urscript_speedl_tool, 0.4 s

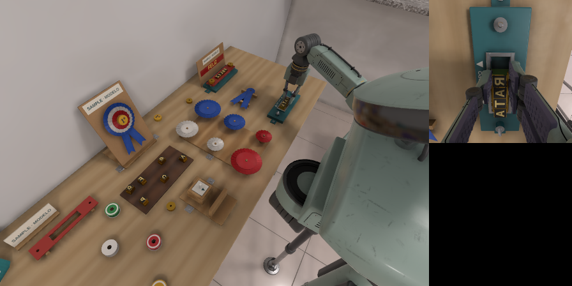R 360 681 820, 0 100 0, 84 0 -55, 22. Base. Camera 1586, 3 78 63, 100 -4 0

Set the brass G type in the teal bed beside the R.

speedl(in_tool([-0.005, -0.001, -0.022, 0.00, 0.00, 0.00]), a=5)
rq_move(183)
set_base([0.000, 0.000, 0.000])
